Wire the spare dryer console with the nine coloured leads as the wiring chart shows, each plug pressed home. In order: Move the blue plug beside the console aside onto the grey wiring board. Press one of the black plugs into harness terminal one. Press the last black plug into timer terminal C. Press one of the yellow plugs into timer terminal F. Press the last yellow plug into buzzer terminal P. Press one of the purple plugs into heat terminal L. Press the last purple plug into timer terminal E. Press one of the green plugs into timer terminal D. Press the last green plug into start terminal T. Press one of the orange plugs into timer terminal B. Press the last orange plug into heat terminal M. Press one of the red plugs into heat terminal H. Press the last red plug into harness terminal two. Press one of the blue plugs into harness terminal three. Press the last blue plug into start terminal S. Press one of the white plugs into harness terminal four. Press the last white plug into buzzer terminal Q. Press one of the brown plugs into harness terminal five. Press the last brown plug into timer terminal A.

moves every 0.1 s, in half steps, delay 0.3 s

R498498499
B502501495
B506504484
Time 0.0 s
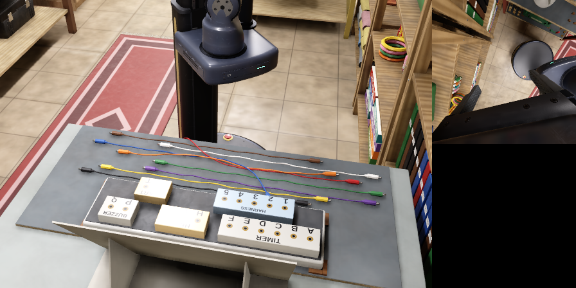C540 R608646614501600500411501454110e525570620

B511508469
B516511455
B521514443
B524516435
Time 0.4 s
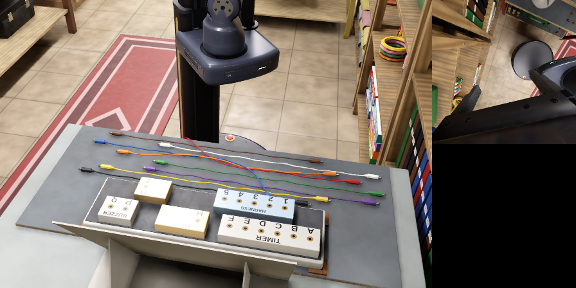C540 R609646607501600500409501459110e527570617

B525517430
B524516432
B523515436
B521513443
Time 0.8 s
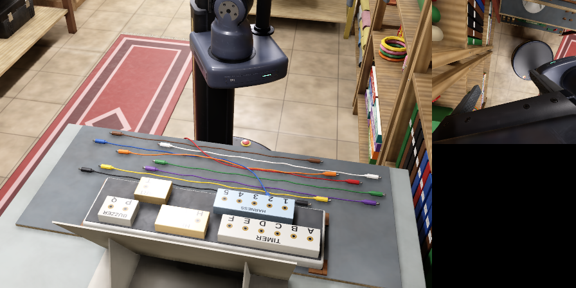C540 R613646580500600500403500477110e534570606

R497500500 B517511454
B511508468
B505504483
hold
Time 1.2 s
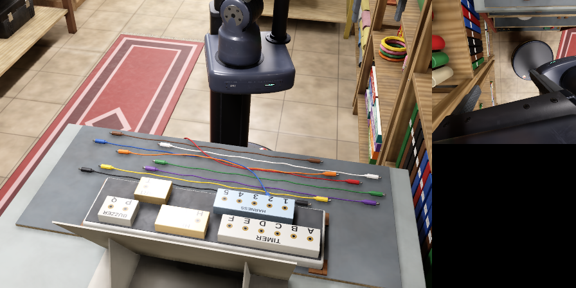C540 R611646555501600500400501494110e537570594

hold
hold
hold
hold
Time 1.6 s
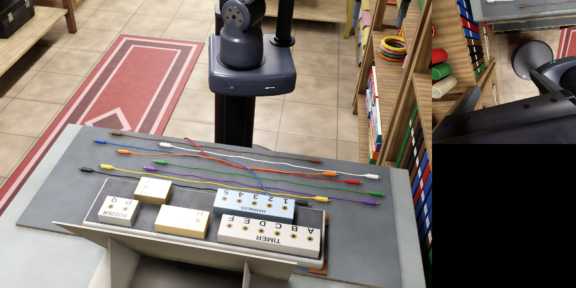C540 R609646551501600500400501497110e537570593

R497504500e500506500
R497514500e500516500
R497526500e500526500
R497534500e500534500
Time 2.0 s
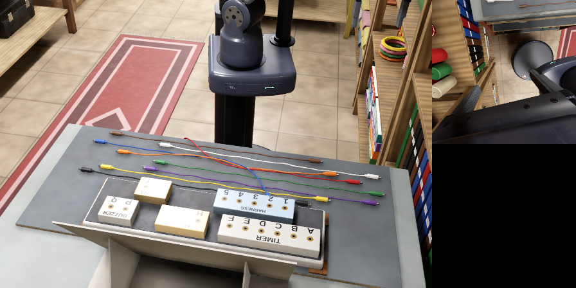C540 R610647551501600500400501497110e538570593

R497542500e500540500
R497550500e501542498
R497548500e501542498
R497542500e500542500
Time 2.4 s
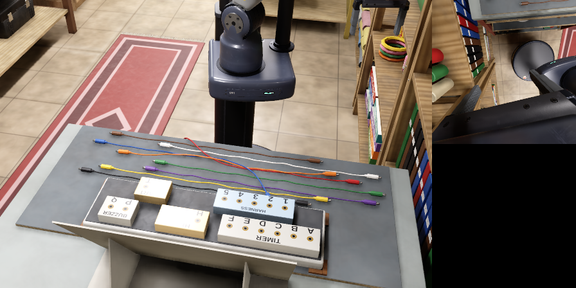C540 R610655552501600500400501497110e538577593

R497538500e500542500
R498540499e500542500
R498540499e500542500
R497540500e500540500
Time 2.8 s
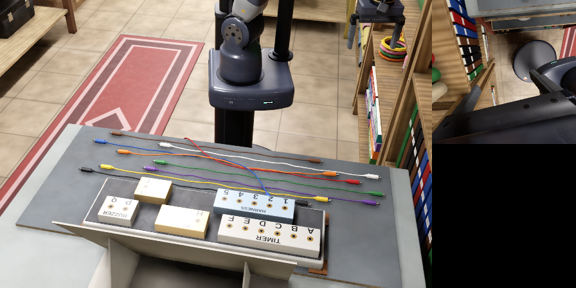C540 R610665552500600500400500497110e538587593

R497538500e500540500
R497540500e500540500
R497538500e500540500
R499536502e500540500
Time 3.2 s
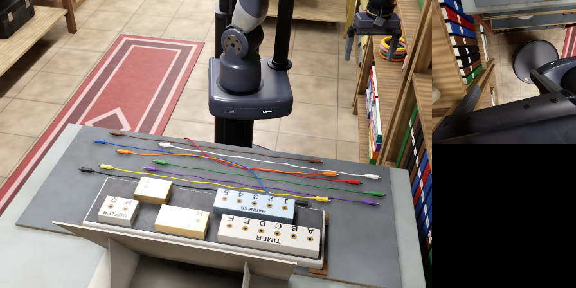C540 R610674551501600500400501497110e538596593

R499538502e500542500
R497538500e500542500
R498540499e500542500
R498540499e500542500
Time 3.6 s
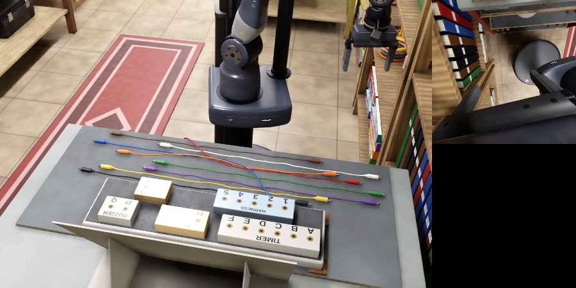C540 R610683552501600500400501497110e538605593

R497542500e500542500
R497540500e500540500
R497538500e500540500
R497532500e499540502
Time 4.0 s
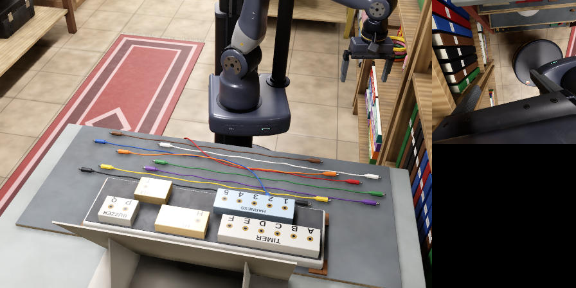C540 R610692551501600500400501497110e538614593

R499522502e499536502
R500512500e500520500
hold
hold
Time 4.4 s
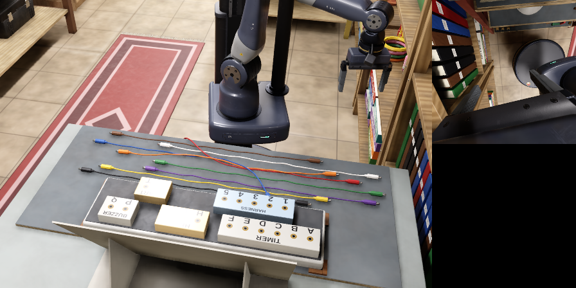C540 R609699552501600500400501497110e538623593

hold
R497500500
hold
R490500493500500500460
R477500475497500500460
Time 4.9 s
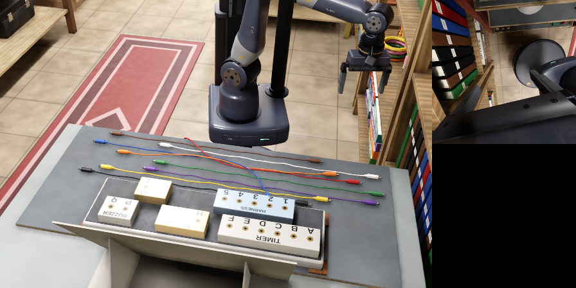C540 R610700551501600500400501497110e538623593

R458498453496498499460
R438498430493498500460
R426498416491498498460
R419498408491496498460
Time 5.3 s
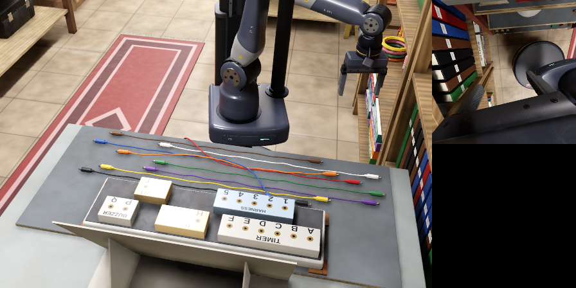C540 R605700546501600498400501497087e536623593

R416498406490496500460
R416498406490496500464
R416498406490498500500
R415498403489498502500
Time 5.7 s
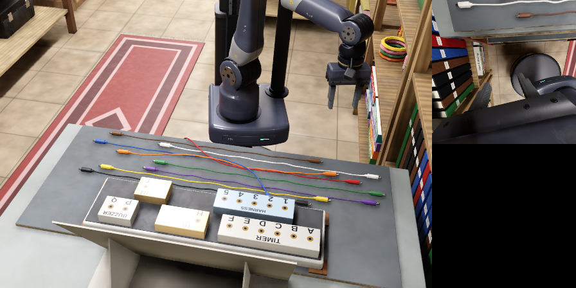C540 R588700526502600492400501494051e531622591

R418498406489496502500
R417498404490496500500
R417498404490498500500
R417498404489498502500
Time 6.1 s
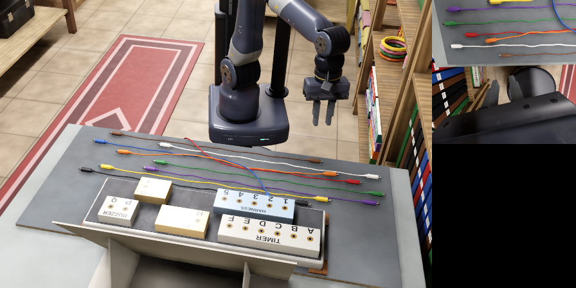C540 R570699505502599485400501492024e529623587

R417500404489496502500
R418504406490496500500
R423512409490498500500
R430520417490498500500
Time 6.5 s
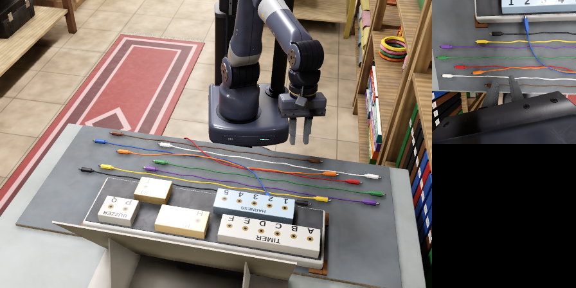C540 R552699484503598478401500489024e528625577

R439524431492498501500
R458520453494498501500
R478512473496498499500
R490506487
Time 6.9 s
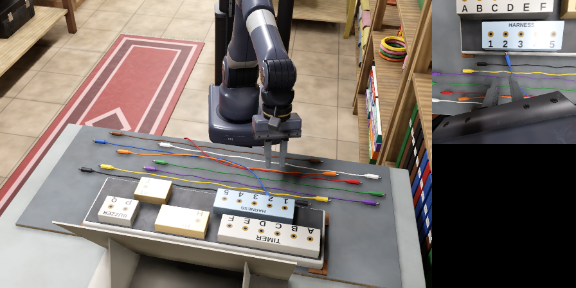C540 R536703466503596473401500487024e525630564

hold
hold
hold
hold
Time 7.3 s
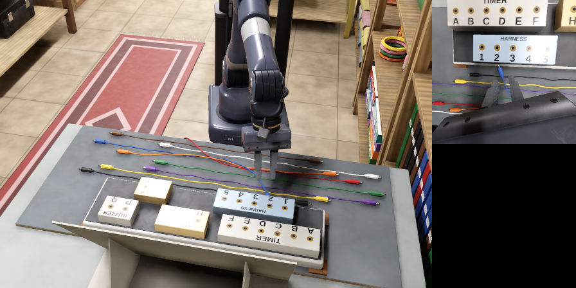C540 R533705462504596471401500487024e524631562

hold
R499498502
hold
R498496503
hold
R499498502
hold
R500502500500500500496
R505518496
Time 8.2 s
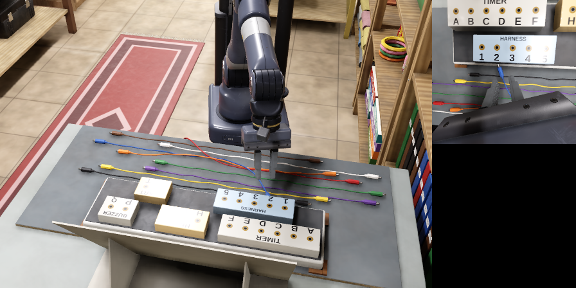C540 R533705462504596471401500487024e524631562

R510534493
R510542490
R507542490498500499500
R504538491
R503526492
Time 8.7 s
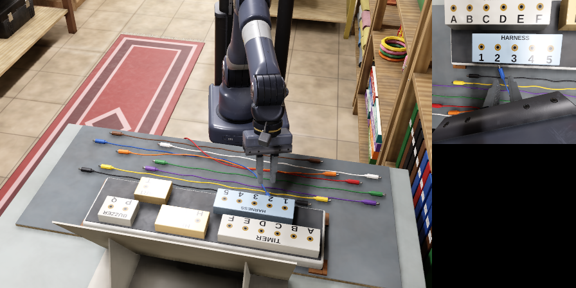C540 R534710461504596471401500487020e525632559

R501514496
hold
hold
R499496502500500500480
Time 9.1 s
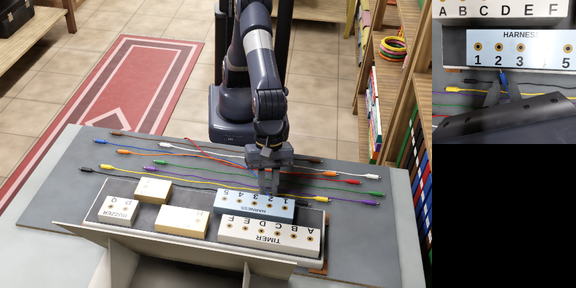C540 R536717459504595470401500487020e525634556

hold
hold
hold
hold
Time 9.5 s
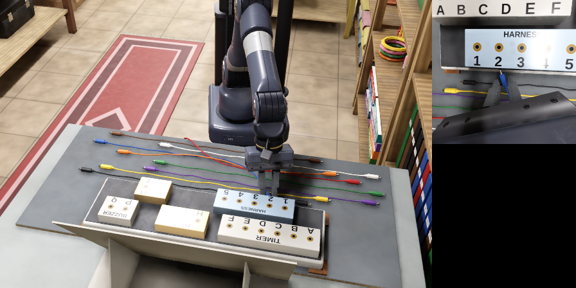C540 R535717459504595471401500487012e525634556

hold
hold
hold
R498476509500496500500
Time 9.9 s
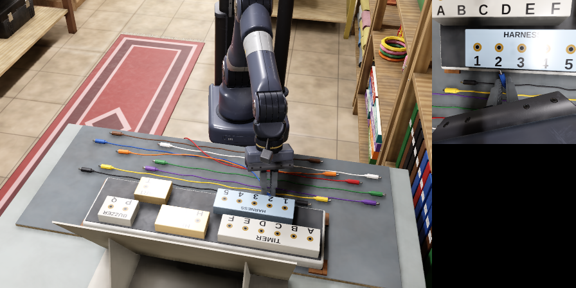C540 R535717459504595471401500487011e525634556

R502452517502490501500
R512452527505478504500
R526466535508466506500
R537478543510454507500
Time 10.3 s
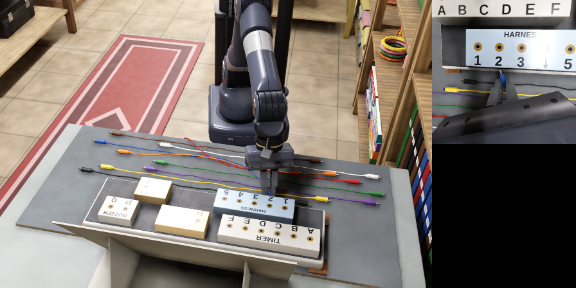C540 R535714460505595471401500484011e525633558

R545488549510446510500
R546496552510444510500
R543498553511444508500
R536500552511444508500
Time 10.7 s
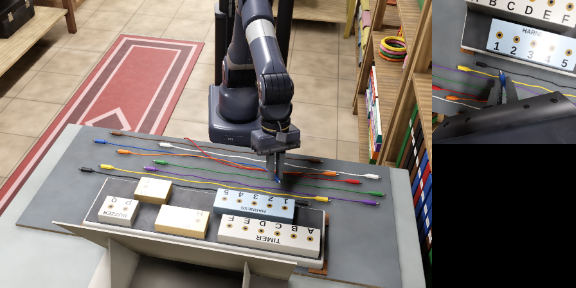C540 R542707468507597478410497457011e527631563

R529504555513444510500
R525504557513444510500
R523508553511446508500
R520520540510454507500
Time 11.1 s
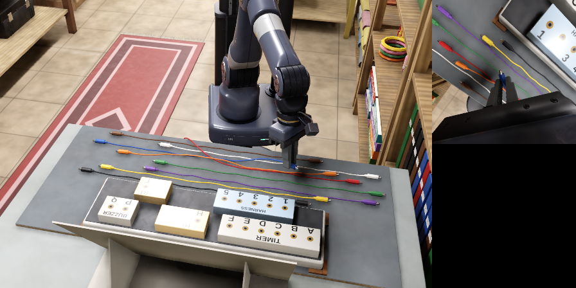C540 R551708479506599489437495423011e529629566

R517532528507462508500
R513544510506474505500
R510550497503486502500
R505544496
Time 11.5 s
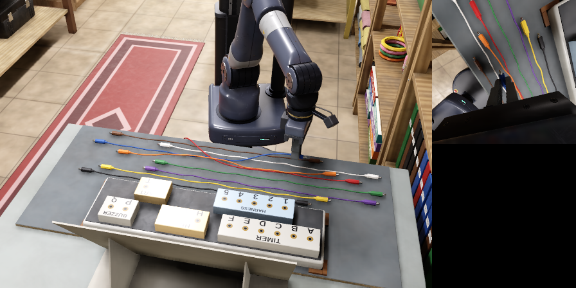C540 R556711489502600498471499404011e532629568

R501528498500498500500
R498512499
hold
hold
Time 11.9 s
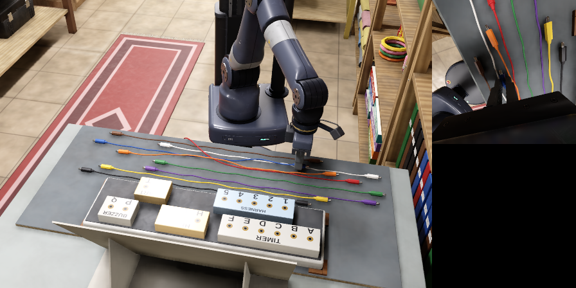C540 R558721489500600500481500402011e534631563

hold
hold
hold
hold
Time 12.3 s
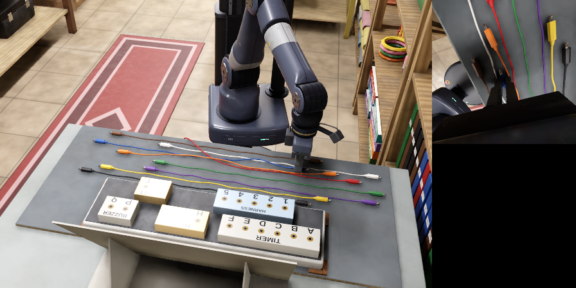C540 R558722489500600500481500402011e534631563

hold
hold
hold
hold
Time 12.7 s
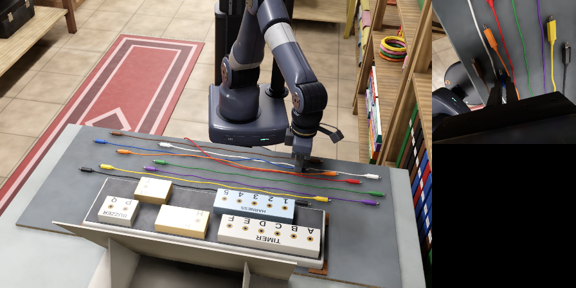C540 R558722489500600500481501402011e534631563

hold
hold
hold
hold
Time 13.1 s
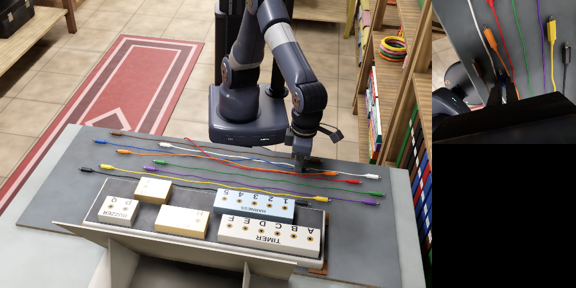C540 R558722489500600500481501402011e534631563

hold
hold
hold
hold
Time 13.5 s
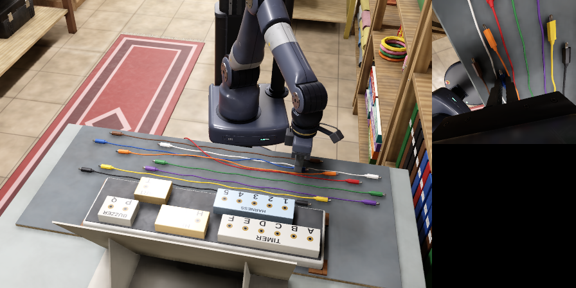C540 R558722489500600500481501402011e534631563

hold
hold
R499500502500500500510
R499500502500500500507
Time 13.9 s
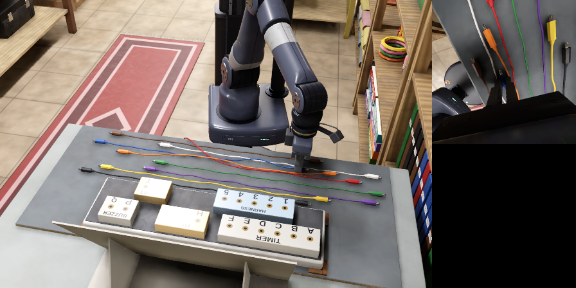C540 R558722489500600500481501402011e534631563

hold
hold
R499498502
R499484502
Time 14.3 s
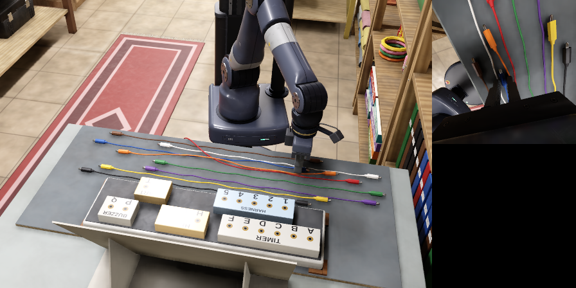C540 R558722489500600501481501402018e534631563

R499460502
R488438499499500502500
R471424498499500504504
R438434499503500510500
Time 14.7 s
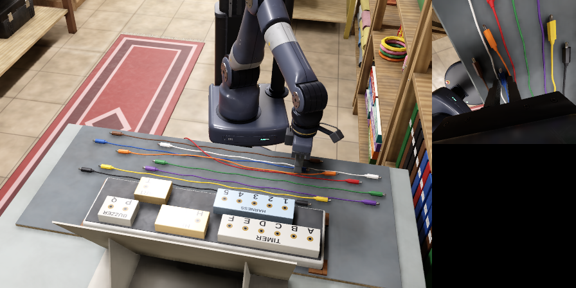C540 R558720489500600501481501402018e533630564

R400456497504500515500
R376476494506500519500
R368486495504500521500
R368490495503500522500
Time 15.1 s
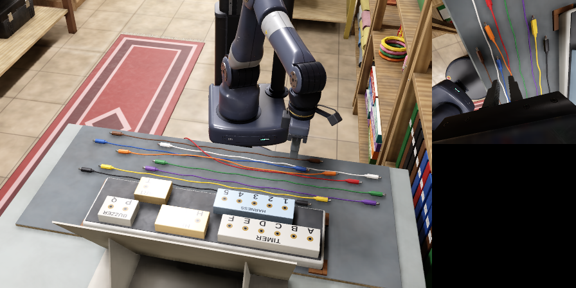C540 R548706489495600501481500402022e529628568

R366490494505500524500
R369492494505500524500
R368494495505500524500
R364494495505500524500
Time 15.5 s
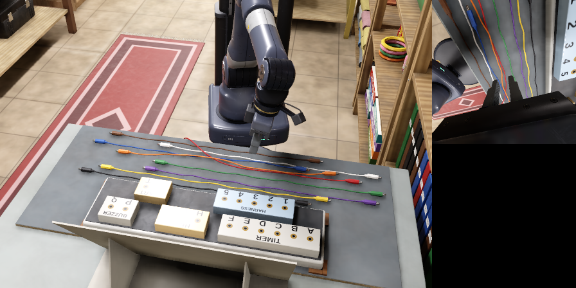C540 R519702487479598504481500402022e523629567

R366496494503500522500
R366498494503500522500
R368498493505498524500
R368502493505498524500
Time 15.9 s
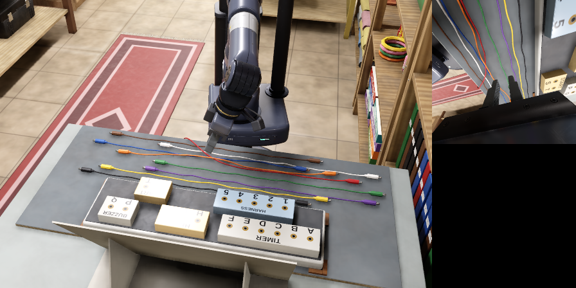C540 R490701486463593508481501402022e517630563

R368502493505500524500
R369506494503500522500
R371510495503498522500
R381522498503498522500
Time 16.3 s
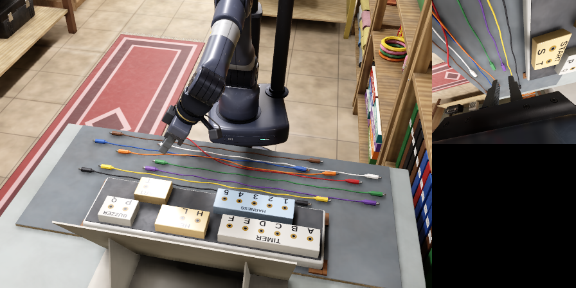C540 R461701484449585511481501402022e509634557

R397542500502500521500
R424548500502500517500
R456544502502498511500
R479530502
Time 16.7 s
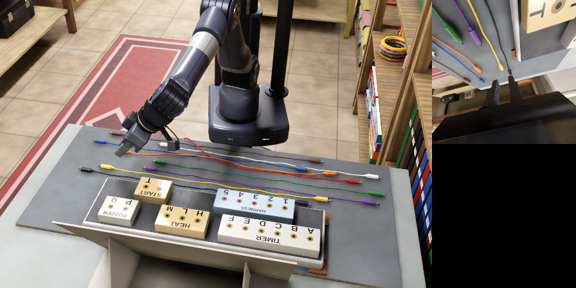C540 R434705483436576513481501402022e500640551

hold
hold
hold
hold
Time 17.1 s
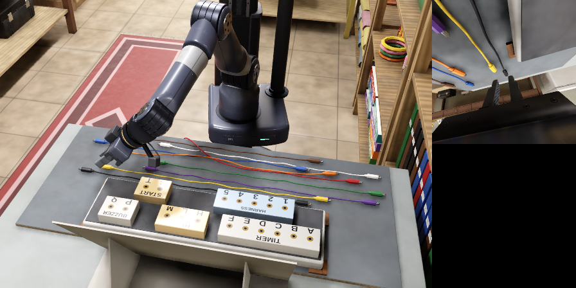C540 R425713483431571514481500402022e497643549

R486506502
R472514504
R465520506
R465522506
